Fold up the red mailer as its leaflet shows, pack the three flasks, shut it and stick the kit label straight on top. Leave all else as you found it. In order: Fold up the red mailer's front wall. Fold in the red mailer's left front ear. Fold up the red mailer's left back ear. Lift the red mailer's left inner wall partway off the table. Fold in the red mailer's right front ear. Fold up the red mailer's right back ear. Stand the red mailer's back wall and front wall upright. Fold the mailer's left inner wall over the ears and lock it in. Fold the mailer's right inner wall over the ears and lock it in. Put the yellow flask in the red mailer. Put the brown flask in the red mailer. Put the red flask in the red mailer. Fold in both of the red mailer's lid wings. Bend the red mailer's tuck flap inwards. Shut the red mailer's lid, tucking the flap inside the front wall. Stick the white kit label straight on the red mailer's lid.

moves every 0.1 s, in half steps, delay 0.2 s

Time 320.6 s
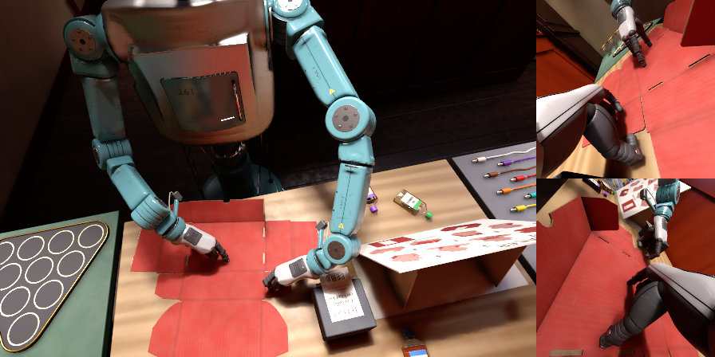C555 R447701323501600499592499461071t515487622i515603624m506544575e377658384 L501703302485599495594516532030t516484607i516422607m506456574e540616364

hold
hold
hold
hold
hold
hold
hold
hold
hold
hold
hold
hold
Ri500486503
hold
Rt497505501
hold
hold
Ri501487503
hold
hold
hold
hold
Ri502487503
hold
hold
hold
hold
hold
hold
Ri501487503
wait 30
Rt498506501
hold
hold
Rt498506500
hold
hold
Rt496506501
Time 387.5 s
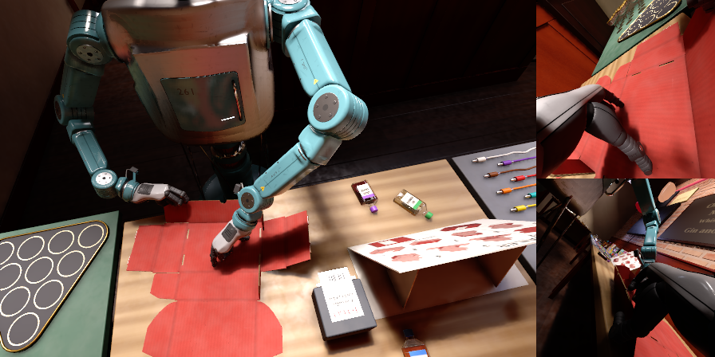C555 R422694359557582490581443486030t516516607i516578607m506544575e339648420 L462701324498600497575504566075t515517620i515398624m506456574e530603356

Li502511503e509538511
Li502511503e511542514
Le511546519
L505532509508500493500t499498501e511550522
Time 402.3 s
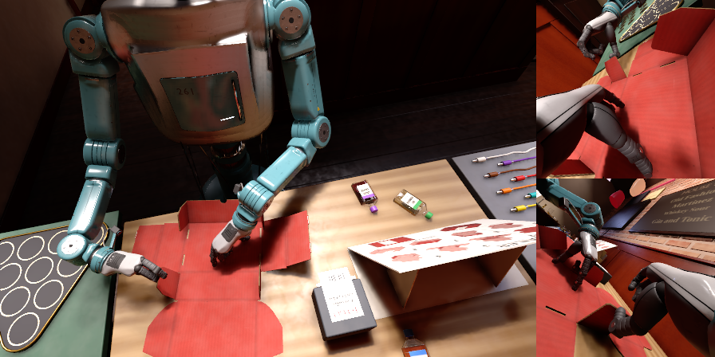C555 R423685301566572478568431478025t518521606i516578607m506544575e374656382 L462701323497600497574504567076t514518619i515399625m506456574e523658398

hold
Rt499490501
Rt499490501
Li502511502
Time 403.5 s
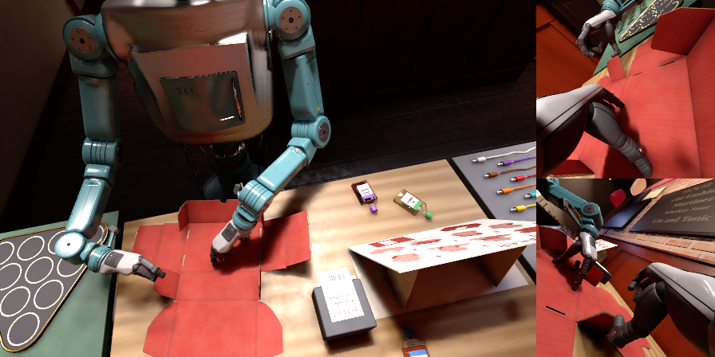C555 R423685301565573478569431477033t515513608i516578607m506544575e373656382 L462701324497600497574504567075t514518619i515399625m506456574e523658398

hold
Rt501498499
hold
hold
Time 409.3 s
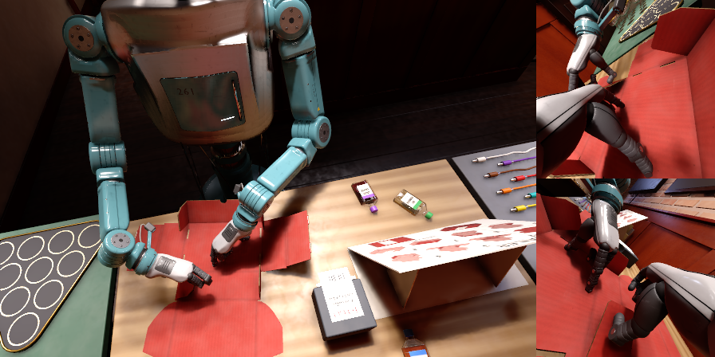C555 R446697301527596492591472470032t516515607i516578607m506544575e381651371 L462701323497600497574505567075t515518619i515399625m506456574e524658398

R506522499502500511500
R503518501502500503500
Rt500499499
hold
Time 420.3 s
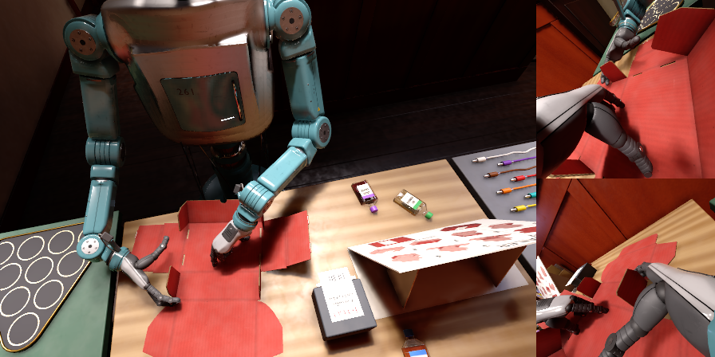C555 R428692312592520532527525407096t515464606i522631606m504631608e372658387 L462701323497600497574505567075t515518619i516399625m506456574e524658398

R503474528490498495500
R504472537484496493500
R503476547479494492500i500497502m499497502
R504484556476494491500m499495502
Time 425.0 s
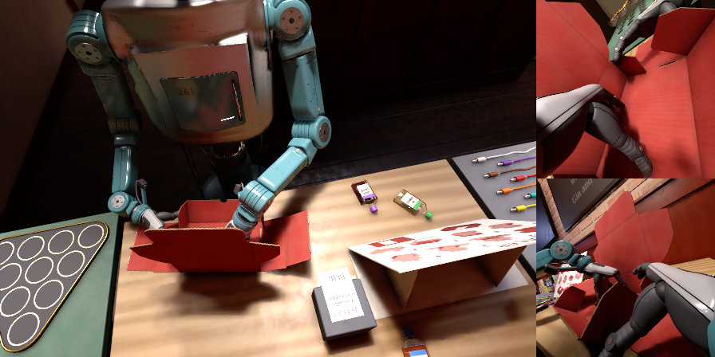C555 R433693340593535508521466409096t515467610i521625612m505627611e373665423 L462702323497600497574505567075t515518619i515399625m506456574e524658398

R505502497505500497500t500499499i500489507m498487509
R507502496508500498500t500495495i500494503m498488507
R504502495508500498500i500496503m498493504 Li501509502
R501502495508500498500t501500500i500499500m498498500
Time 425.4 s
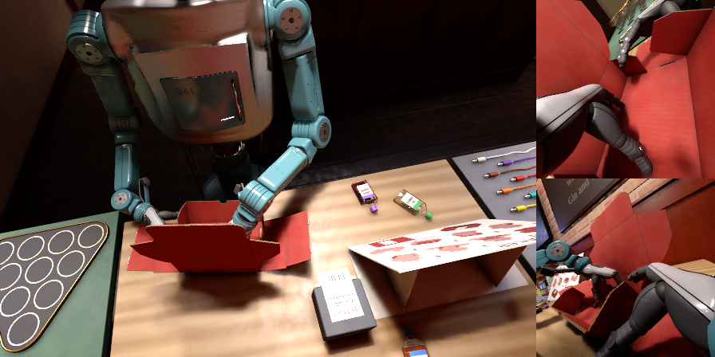C555 R433692339594534507520467408096t514467610i521610621m506615621e372664424 L462702323497600497574505567075t515518619i516399625m506456574e524658398

R501500495511500495500t501507505i500496501m498497500
R502498492514500496500t501508506i500495501
R501496490514500496500t501507504i500498500m497496501
R501494490516498495500t501506503i500499500m497495502
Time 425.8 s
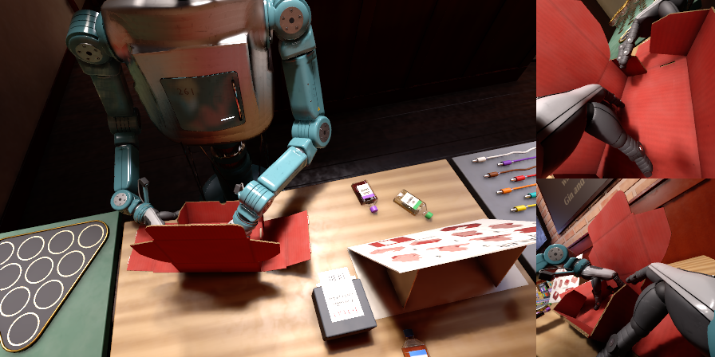C555 R434691339594531510519471406096t514473614i521603625m507613621e371664423 L462702323497600497574505567075t515517619i516399625m506456574e524658398

R502494487516498492500t501505503m497495503
R502492487516498492500t501505503i500499500m497495503
R502492487519500493500t501506502i500499500m497495502
R501492486519500493500t501507503i500499500m497494502 L504528507i500510502
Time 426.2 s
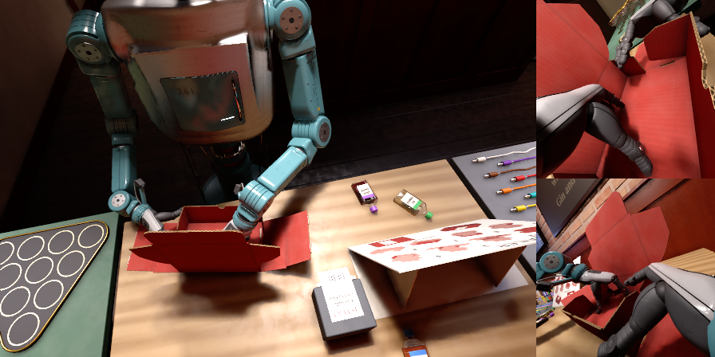C555 R434688337596526513519479404096t514478617i521597627m507608624e370664421 L462702323497600497574505567075t515517619i516399625m506456574e524658398

R500496488514498496500t501507503i500499500m497495502 L504508507
Rt501507503i500499500m497494501 L506488506
R501504497504500500500t501508503i500499500 L505486504
Rt501508502i500500499m497495500 Lt500497503i501506501
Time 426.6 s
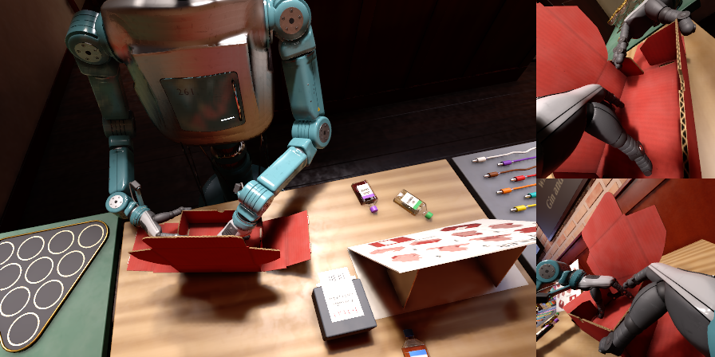C555 R434686336596523515519484403096t514485620i520591628m507603626e368664419 L463701324499600499574502567072t516516620i515403626m506456574e524658398

Rt501507502i500501499m498496500 Lt499496503i500492498
Rt500502500i501504498m498497500 L498498497i500487497
Rt500498500i501507498m498499500 Lt499499501i499488497
R500502500i501507498 Li500493498
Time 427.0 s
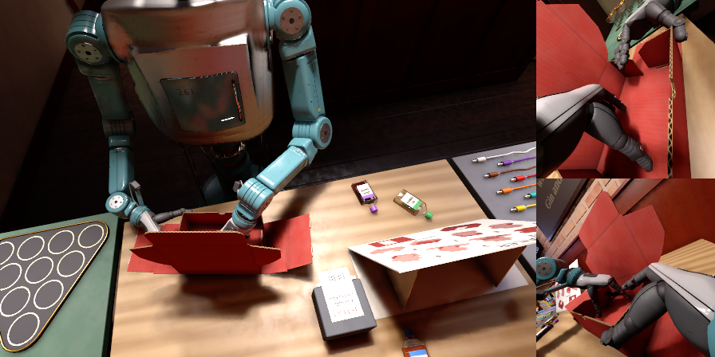C555 R434686336596522515519485403087t515492622i520587629m506599625e369664419 L463699325500600500574500567069t515512623i516401625m506456574e524658397

Rt500497500i500506498
Rt500497499i500506497m499500500 Li500499500
Rt500497499i500507497
Rt500497499m499501500
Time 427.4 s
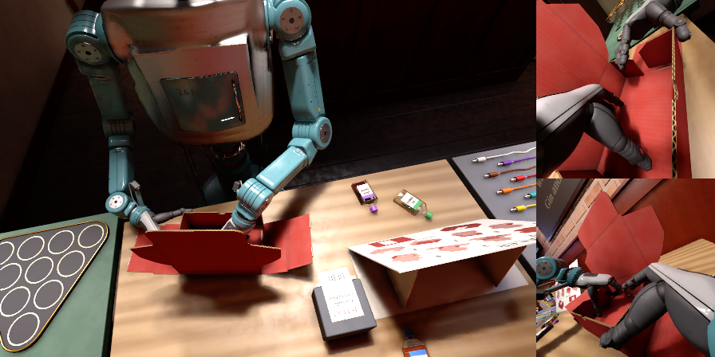C555 R434686336596522515519485403094t515487621i521591628m505600625e369664419 L463699324500600500574500567072t515513623i516394624m506456574e524658397

Rm499500500
hold
hold
L512464504498512504500
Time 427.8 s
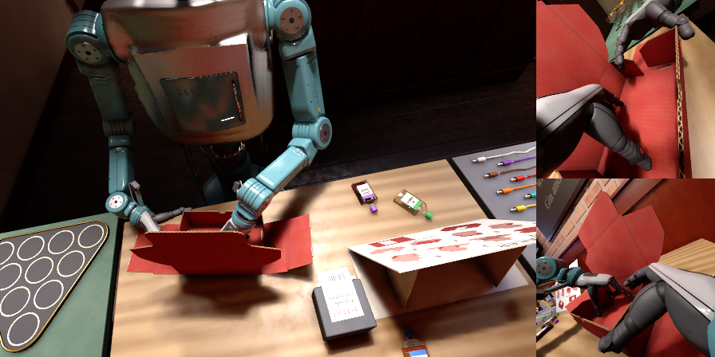C555 R434686336596522515519485403096t515483620i521596625m506601625e369664419 L463699324500600500574500567072t515512623i515395624m506456574e524658397

L524426509496522505500
Ri500501500 L532406514492522510500
L534406517490518515500
L547416516492514514500
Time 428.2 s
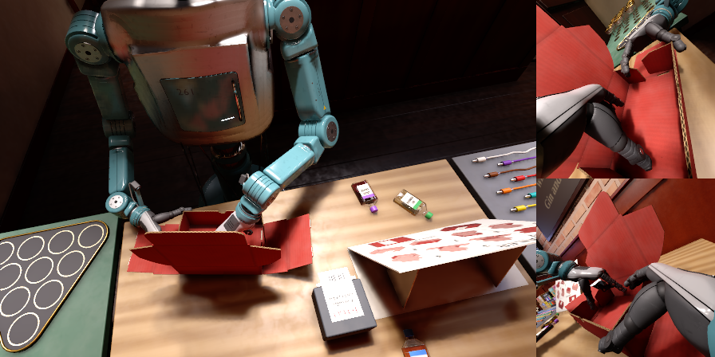C555 R434686336596522515519485403096t515483620i521597625m506601625e369664419 L467684326494600495582507557072t515512623i515395624m506456574e531655396

L564430513493512511500
L581448507496510509500
L594462504498508508500
L600466503497508507500
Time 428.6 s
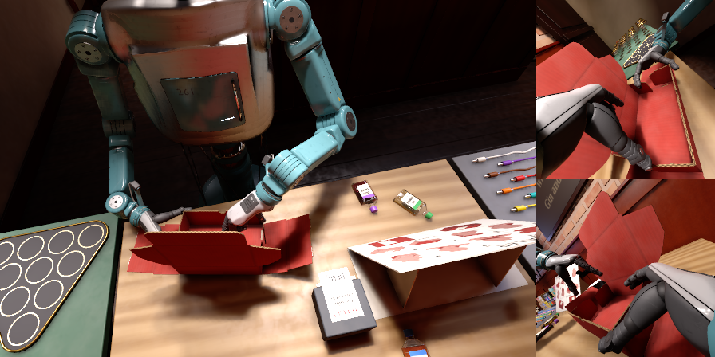C555 R434686336596522515519485403096t515483620i521597625m506601625e369664419 L482670329486599491586517549072t515512623i515395624m506456574e545650399

L600470503497506507500e554472528
L600488500499504505500e545478531
L602508499e536480532
L604522498499502503500
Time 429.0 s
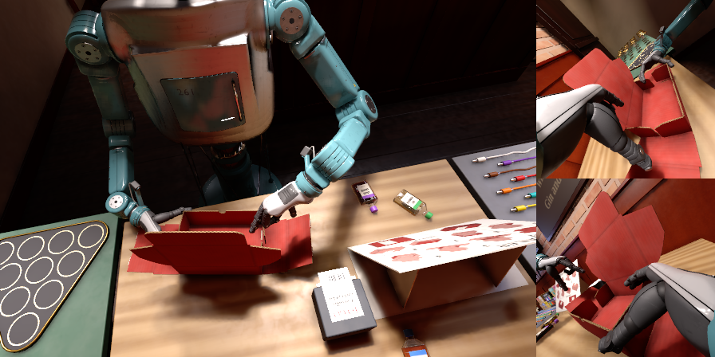C555 R434686336596522515519485403096t515483620i521597625m506601625e368664419 L500665329481598490587521545072t515512623i515395624m506456574e557644405

L603526496
L602528494498500501500
L600532495498498501500
L590546497
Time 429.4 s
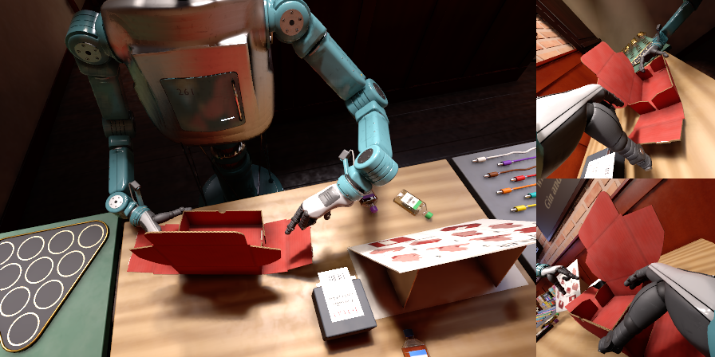C555 R434686336596522515519485403096t515483620i521597625m506601625e369664419 L522670329479597489587523544072t515512623i515395624m506456574e562640411

L576554498500500500500
L544538499
L514514501
hold
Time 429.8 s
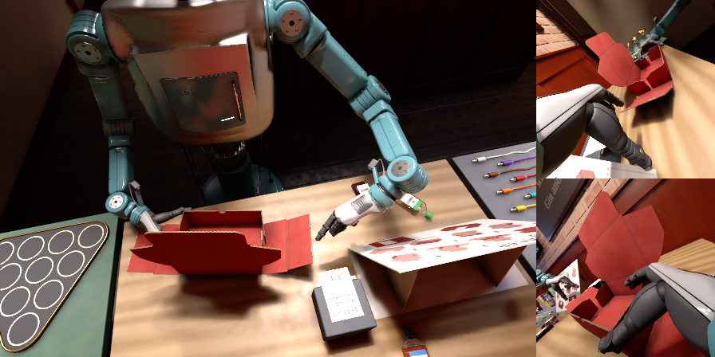C555 R434686336596522515519485403096t515483620i521597625m506601625e369664419 L538679328478597489586525544072t515512623i515395624m506456574e563640411

hold
hold
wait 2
L500500500
hold
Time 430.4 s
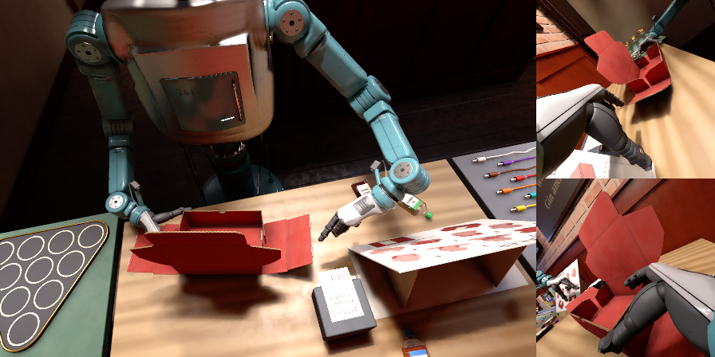C555 R434686336596522515519485403096t515483620i521597625m506601625e369664419 L538679328479597489586524544072t515512623i515395624m506456574e563640412

hold
Lm500500501
Li502500500m500499512
Li504500500m499491532
L500500500i505499500m498462546
Lm498441537
Lm499455520
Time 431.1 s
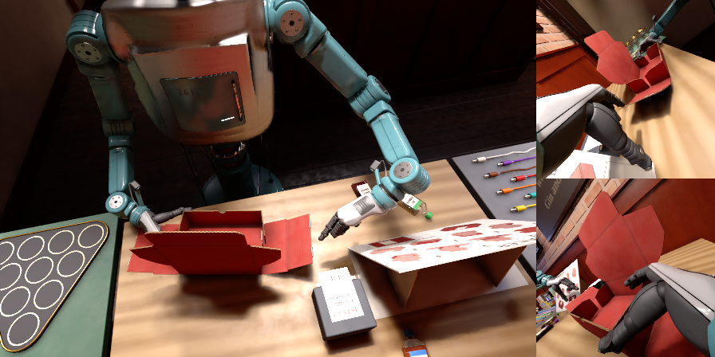C555 R434686336596522515519485403096t515483620i521597625m506601625e369664419 L538679328479597489586524544081t515512623i520397625m505437616e563640412

Li501497499m500473503
Lm500488499
Lm500492499
L500518500499500503500t500495502i500506501m500507500
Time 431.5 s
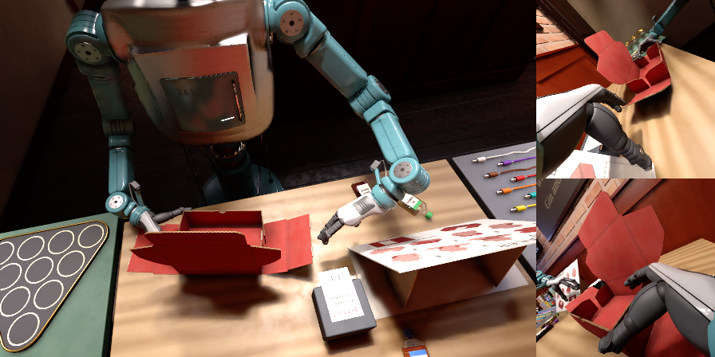C555 R434686336596522515519485403096t515483620i521597625m506601625e369664419 L538679329479597489586524544096t515512623i521396625m504398625e563640412

L500548500496500509500t500489501i500511500m500513500
L497566499494500513500t500489501i500511500
L492560498492500514500t500488501
L482544497490500515500m500505500
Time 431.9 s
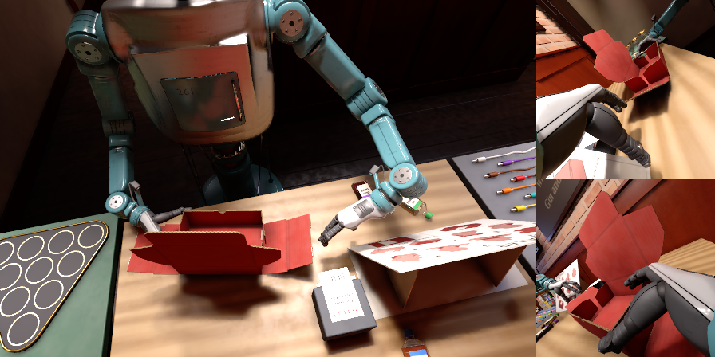C555 R434686336596522515519485403096t515483620i521597625m506601625e369664419 L537689328472595486584532544079t515502626i521408626m504407625e560643411

L473526498492500517500t500494498i500504500m500505500
L463514497492500517500t500501500i500505500m500503500
L452506494489500521500t501487500i500515500m500507500
L439496492488500526500t500499500i500501500m500501500
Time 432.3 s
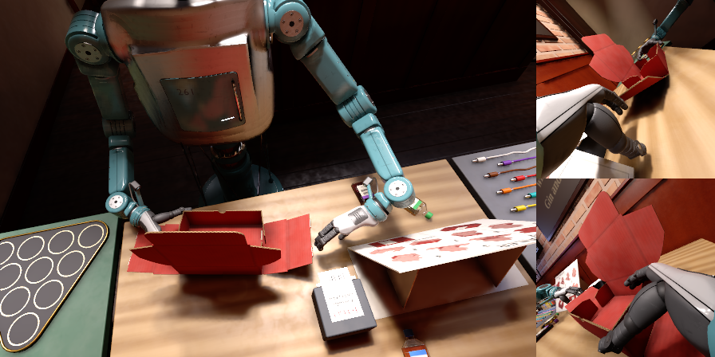C555 R434686336596522515519485403096t515483620i521597625m506601625e369664419 L532694328462590480580543541069t515495625i521411625m504412625e554648411

L426486493485500530500t500488499i500505500m500503500
L422482491482500532500t500504499i500494500m500497500
L428488490483500534500m500497500
L435494490484500531500t500506500m500496500
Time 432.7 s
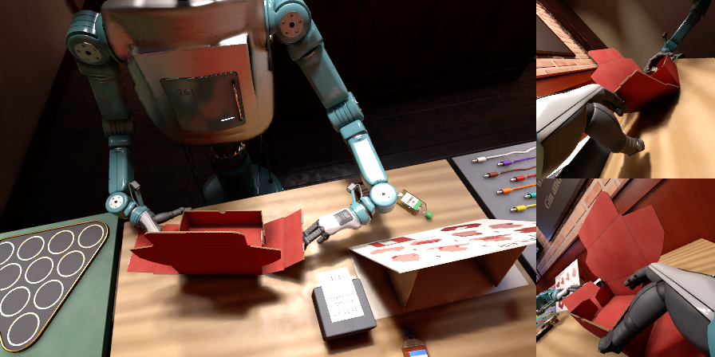C555 R434686336596522515519485403096t515483620i521597625m506601625e369664419 L514690325441575470567566534059t515489624i521416626m504414625e546654412

L437494489488502526500
L442494489490506518500m500500501
L448490487492510507500i501498500m500501500
L463490492495508499500
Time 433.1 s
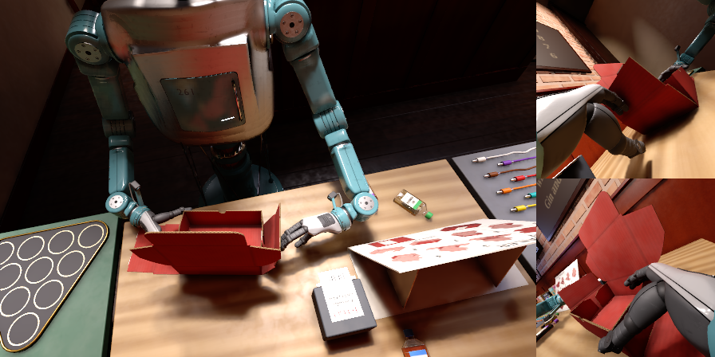C555 R434686336596522515519485403096t515483620i521597625m506601625e369664419 L501689323429561465555579526066t515494624i521414625m504411626e536658408

L482494497499504498500i501498500
Li500497500
hold
hold
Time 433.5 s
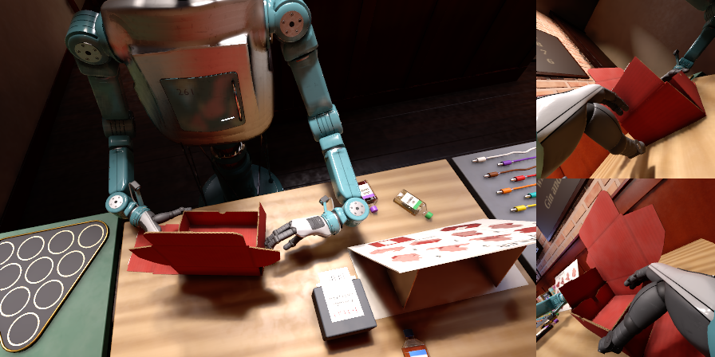C555 R434686336596522515519485403096t515483620i521597625m506601625e369664419 L498687322428561467557579524066t515494624i521413626m504412625e534658407

L500476493500506496500t500495500i500504500m500505500
L502450487499512491500i500504500
L491436489500510488500i500504500m500505500e527486491
L478438495498508489500t500497500i500502500m500501500e522492501
L466460497496506493500t500486498i500509499m500505499e504498500
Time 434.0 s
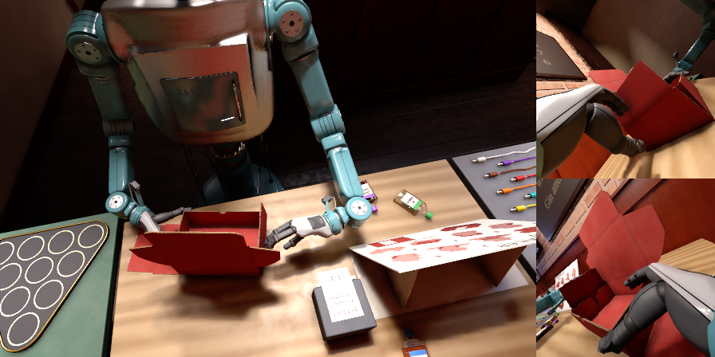C555 R434686336596522515519485403096t515483620i521597625m506601625e369664419 L498681321429564470561577520058t515490625i521417626m504416625e538656405

L458486497494506494500t501475496i500515498m500508499
L457504498494506494500t500502500i500498500m500501500
L462512499496506493500
L466518502497506490500i501488501m500496501
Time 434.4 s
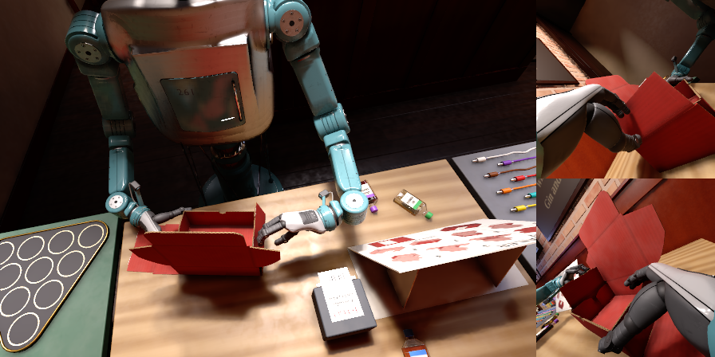C555 R434686336596522515519485403096t515483620i521597625m506601625e368664419 L491674320432568471566573515033t516473623i521428624m504423624e537656404

L471518502495506489500i501491500
L480512502t500502500
L491506501498500497500
L498504501499500498500
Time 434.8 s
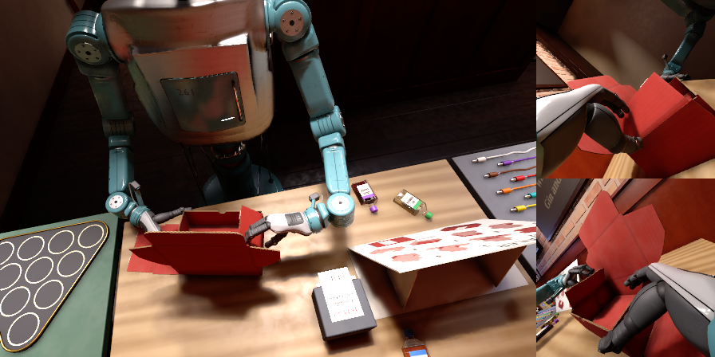C555 R434686336596522515519485403096t515483620i521597625m506601625e368664419 L484677320436571472572569510054t515488624i521418625m504419625e535657403

hold
L498502501501500497500i500499501
L494504501499502491500i500501501
L489508502499502482500
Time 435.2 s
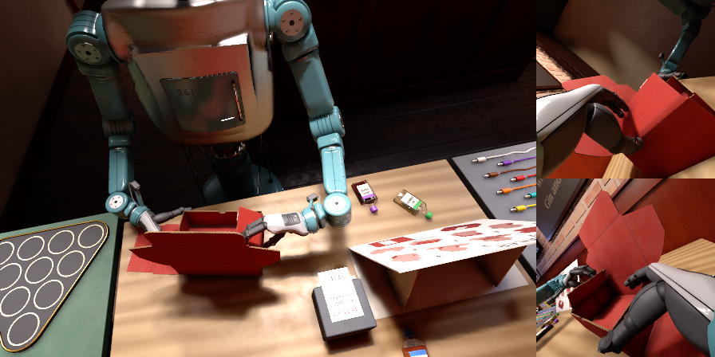C555 R434686336596522515519485403096t515483620i521597625m506601625e368664419 L484678321436572472572568510056t515488624i521415625m504419625e535657403

L487510501496502479500i500502500
L488510503495504477500i500503500
L488510503496504474500
L490510503497504472500i501504500
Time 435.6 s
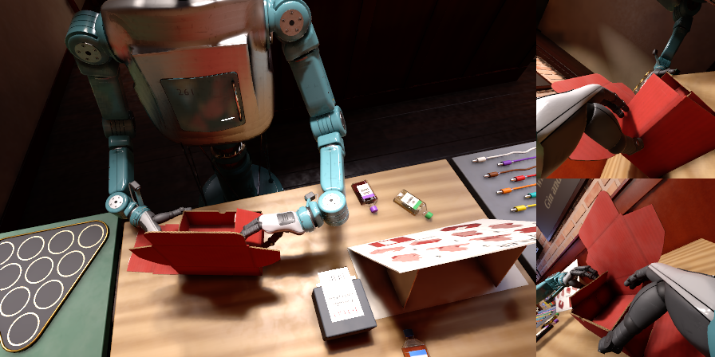C555 R434686336596522515519485403096t515483620i521597625m506601625e368664419 L482680321447579471582557507056t515488624i521416626m504419625e537656403

L490508503495504473500t500496500i501501500m500501500
L490508503495504473500t500492500i500503500m500503500
L492510502494504475500
L492510502494506478500i500503500
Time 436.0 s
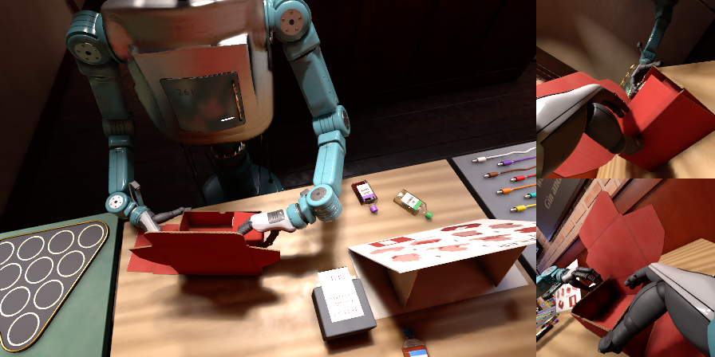C555 R434686336596522515519485403096t515483620i521597625m506601625e369664419 L480681322461587470591542503054t515487624i521417626m504419625e539655401

L492510502494506478500m500501499
L492512502495504480500t501496500i501502500
L494510501497504488500t501498500i501501500
Li501500500m500499501
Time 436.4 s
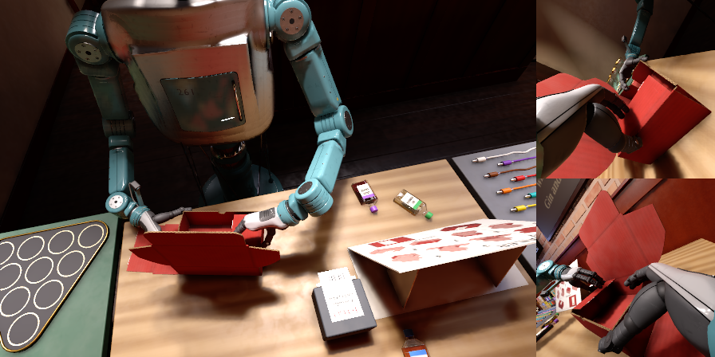C555 R434686336596522515519485403096t515483620i521597625m506601625e369664419 L480683322477591466597524498050t514485624i520418626m504422625e540653400

Lt501499500
Li500499500
L496502500499500498500t501496500i500501500m500501500
L496506500498500485500t502487498i500507499m500504499
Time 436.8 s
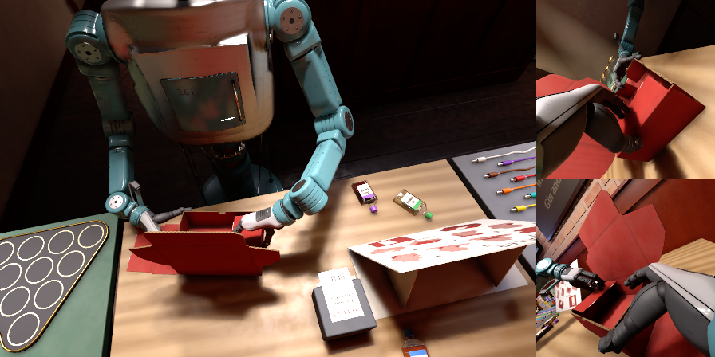C555 R434686336596522515519485403096t515483620i521597625m506601625e368664419 L480684322478592466597522497051t514486624i521418626m504421626e540653399

L496512500497500472500t502485498i500508499
Ri500511497m498508499 L497518502495500465500t502483498i500510499m500505499
Ri500499500m498499500 L497522502494500464500t502484497i500510499m500505499
Ri500498500 L497528502497500464500t502484497i500510499m500505499
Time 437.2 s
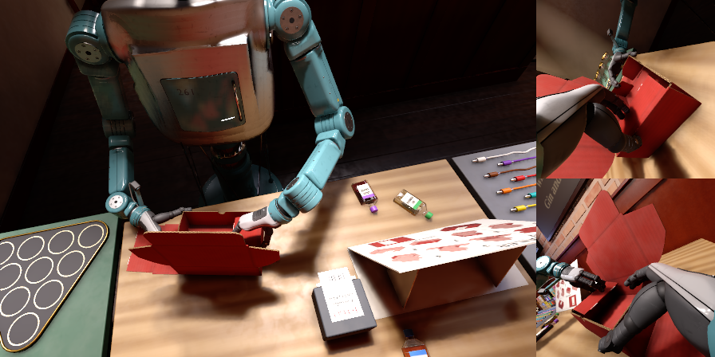C555 R434686336596522515519485403096t515483620i521597625m506601625e368664419 L480685322491593464600508497043t515481624i521421625m504425625e540652397

Ri500505498m498504499 L496530500499500468500t502483497i500510499m500505500
Ri500498501m499497501 L498528501500500472500t502483497i500509499m500505500
Rt501500500 L498526501499500479500t502482496i500508499m500505500
L501524502t502482495i500508498m500506499
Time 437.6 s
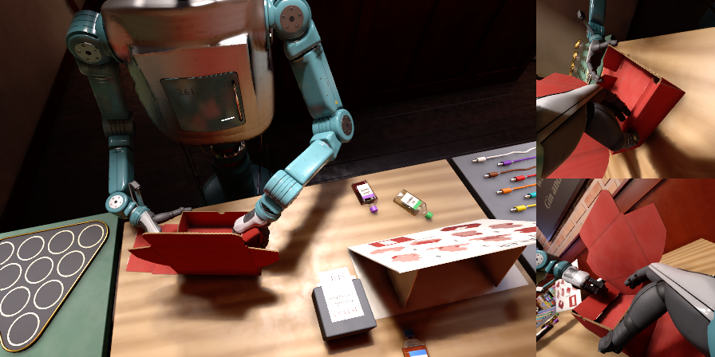C555 R434686336596522515519485403096t515483620i521603624m506605624e368664419 L481690322517591461598481498027t514473623i521431624m504431624e537652394

L501520502498502501500t503481495i500507499m500506499
L504518502495502510500t503481495i500506499m500505499
L507520503493502516500t503480494i500507499m500504499
L509522504492502521500t503479493i500509498m500505499
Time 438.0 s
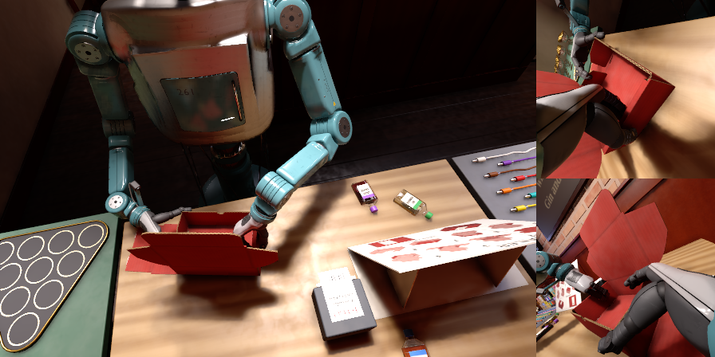C555 R434686336596522515519485403096t515483620i521597626m506602625e368664419 L482693322519589459598478498017t514469623i520436623m504437623e538652395

L512524504491502524500t503478492i500510497m500506498
L514526503489502525500t504477492i500512497
L514528503489502525500m500507498
L514528503489500525500t505477491i500513496
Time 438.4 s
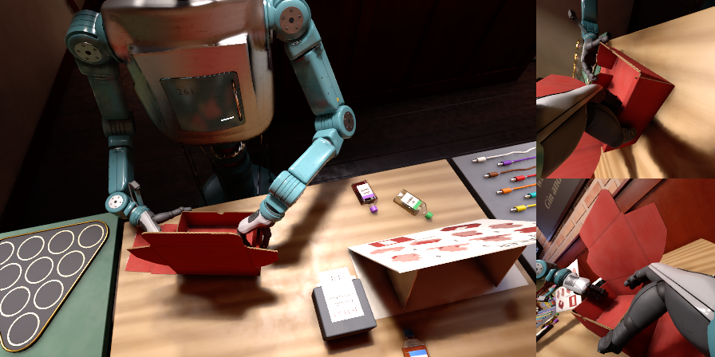C555 R434686336596522515519485403096t515483620i521597626m506601625e368664419 L483694322502587451600497498014t513466622i520436623m504438624e542653403

L514532503488498523500
L513532502491498524500t506477490i500515495
L513532502494498525500t507477490m501510496
Ri500511497m498508499 L513532502499498526500
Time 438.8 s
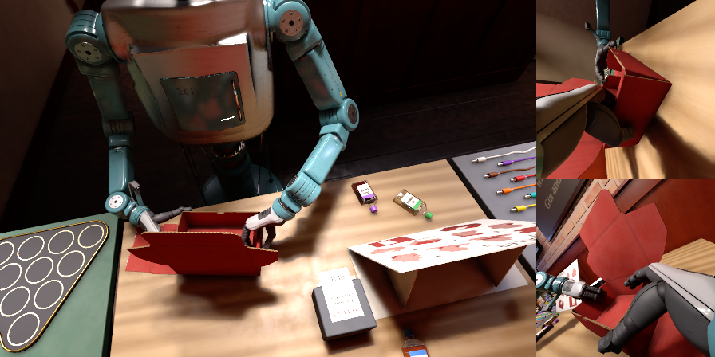C555 R434686336596522515519485403096t515483620i521597626m506601625e368664419 L484694322487581443599514497013t511464622i520435624m503435625e545654410

Ri500500499m498498500 L512530500502500527500t508477490i500518494m501512495
Ri500498500 L513528499504500526500
Ri500506498m499504499 L512526500503500524500t509477490i500520493m501514494
Ri500498501m499497501 L509524499502498515500
